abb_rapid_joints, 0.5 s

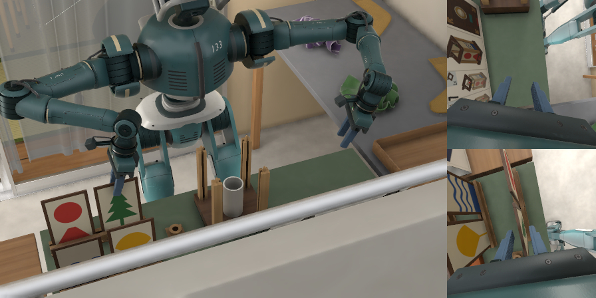R joints 115 69 -115 133 -93 97 153, 332 -316 180, 2 -27 -96, -100 1 -2, 32. L joints 104 79 -103 103 -68 89 -86, 384 361 188, -12 -32 -94, -94 34 0, 42. Torso joints 374. Base. Camera 1559 -474 1378, -70 27 -66, 36 93 0
T_ROB_R: MoveAbsJ [114.5,69.1,-114.6,133.1,-93.2,96.5,152.5], vmax, fine, tool0;
T_ROB_R: g_MoveTo 32.2;
T_ROB_L: MoveAbsJ [103.6,79.2,-102.8,103.4,-67.7,88.8,-86.2], vmax, fine, tool0;
T_ROB_L: g_MoveTo 42.3;
Set_torso [374.4];
Set_base [0.0,0.0,0.0];

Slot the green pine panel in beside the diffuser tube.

T_ROB_R: MoveAbsJ [114.6,69.3,-114.5,133.4,-93.6,96.5,152.7], vmax, fine, tool0;
T_ROB_R: g_MoveTo 0.2;
Set_base [-0.2,-0.1,0.0];
